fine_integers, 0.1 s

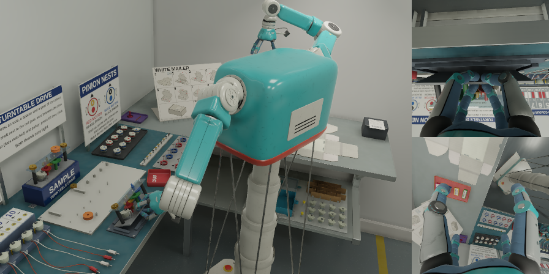R 340 -375 443, 1 1 -100, 0 100 1, 126, tips 0 -73 123, 72 0 123, 0 72 123, -72 0 123. L 230 415 30, 71 34 -62, -70 47 -54, 11, tips 0 11 120, 12 0 122, 0 -14 122, -13 0 122. Base. Camera -705 1066 925, 62 -64 -46, -70 -71 5
34013,-37486,44341,4,31337,221,12610,0,-7256,12322,7237,0,12328,0,7239,12328,-7237,0,12328,22954,41504,2979,-12738,18484,-1698,1119,0,1081,12049,1151,0,12248,0,-1378,12224,-1304,0,12193,0,0,0

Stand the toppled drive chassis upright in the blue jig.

34027,-37480,44340,4,31343,220,12610,0,-7253,12323,7235,0,12329,0,7235,12329,-7235,0,12329,22973,41499,2717,-12729,18490,-1695,887,0,838,11953,1118,0,12243,0,-1389,12263,-1314,0,12273,4,1,-2
